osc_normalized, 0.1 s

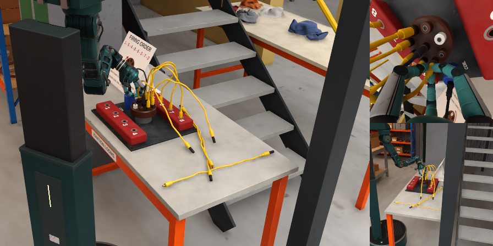R 528 38 990, 31 -26 -91, 12 96 -24, 9, tips 0 -14 151, 9 5 150, -13 7 151. Base. Camera -1161 -924 1952, 80 34 -50, 42 -91 6

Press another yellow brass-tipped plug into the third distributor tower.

[-0.001, -0.002, -0.012, 0.000, 0.000, 0.000, 0.76, 0.000, 0.000, 0.000, 0.000, 0.000, 0.000, 0.000, 0.000, 0.000, 0.000, 0.000, 0.000]
